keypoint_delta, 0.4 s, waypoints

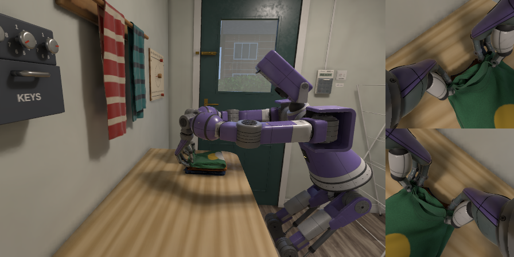R 5 387 1100, 49 86 -10, -87 49 -9, 3, tips 16 38 124, 23 56 125, 3 56 125, -12 51 122. L -6 386 973, 50 87 6, 86 -48 -18, 2, tips 16 -40 123, 20 -57 125, 4 -56 124, -12 -53 122. Base. Camera 449, 0 21 98, 100 -2 0

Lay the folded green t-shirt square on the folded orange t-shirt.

R499496501506499501482510498t498494500i499506500m501505500r500510500 L499497500509495498478510504t499510501i501494501m500493502r500492500
